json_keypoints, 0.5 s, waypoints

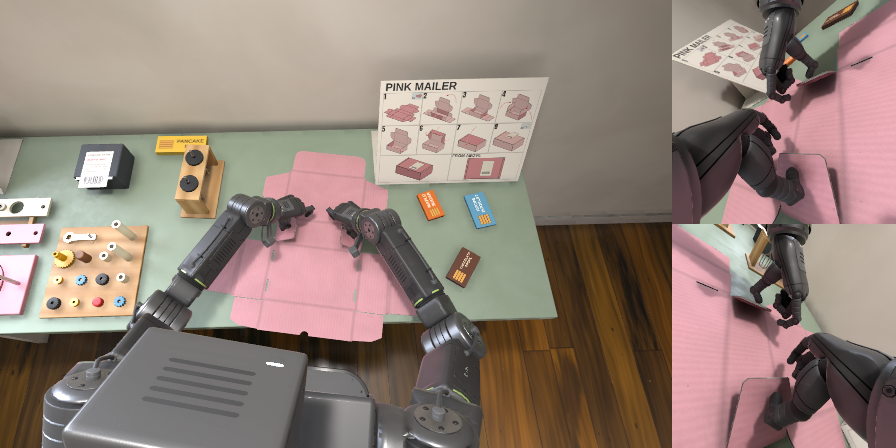R 551 -61 38, 5 7 -100, 62 78 9, 28, tips 14 11 90, 13 68 92, 5 37 62, -8 34 56, -18 33 50. L 554 58 38, 4 -7 -100, -59 80 -8, 28, tips 14 -12 90, 13 -68 91, 5 -36 62, -8 -34 56, -18 -33 50. Base. Camera 133 -88 1042, 39 4 -92, 10 -100 0
{"right": {"points": [544.9, -69.1, 157.7, 536.0, -79.4, 36.1, 565.9, -41.9, 40.3], "thumb": [13.6, 11.4, 90.3], "index": [12.9, 67.6, 91.6], "middle": [5.0, 36.6, 62.2], "ring": [-8.3, 33.8, 55.5], "little": [-18.0, 33.0, 50.1]}, "left": {"points": [548.3, 66.1, 157.2, 539.5, 77.2, 35.6, 567.9, 38.8, 39.5], "thumb": [14.1, -11.7, 90.3], "index": [13.3, -68.0, 91.2], "middle": [5.5, -36.4, 62.3], "ring": [-8.4, -33.7, 55.6], "little": [-18.4, -33.0, 49.9]}, "base": [0.0, 0.0, 0.000]}

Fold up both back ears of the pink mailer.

{"right": {"points": [544.9, -60.6, 126.7, 534.5, -70.2, 5.1, 569.7, -36.2, 9.3], "thumb": [12.6, 9.8, 90.5], "index": [12.6, 67.7, 91.6], "middle": [5.0, 36.6, 62.3], "ring": [-8.6, 34.0, 55.0], "little": [-17.8, 33.0, 50.2]}, "left": {"points": [547.3, 58.4, 126.3, 537.5, 69.2, 4.6, 571.9, 33.2, 8.9], "thumb": [13.7, -9.5, 90.7], "index": [13.3, -68.1, 91.2], "middle": [5.8, -36.4, 62.4], "ring": [-8.5, -33.8, 53.8], "little": [-18.1, -32.2, 49.9]}, "base": [-0.1, -0.2, 0.000]}
